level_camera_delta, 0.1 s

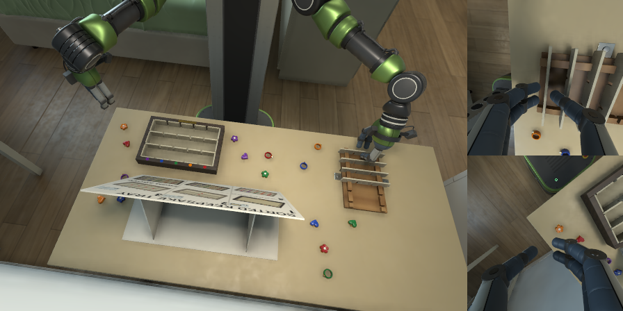R -379 616 521, 0 100 1, 78 0 -63, 22, tips 0 -20 146, 12 19 146, -12 19 146. L 432 688 402, 1 99 10, -13 11 -99, 15, tips 0 16 146, 12 -16 147, -12 -16 147. Base. Camera 730, 3 88 48, 100 -3 0

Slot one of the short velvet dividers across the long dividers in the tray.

R500500500500500500501t500501500i500500500m500500500 L500508500499499500491t500494500i500506500m500505500 B500500500
